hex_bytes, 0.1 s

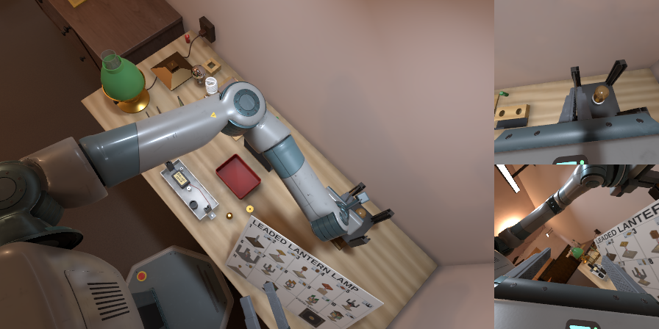R 55 834 -36, -34 -5 94, 47 86 21, 128. L 339 921 234, 48 77 43, 67 0 -74, 4. Base. Camera 1927, 3 94 35, 100 -3 0

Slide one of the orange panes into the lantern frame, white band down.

800800800800800800000800800800800800800FFA800800800
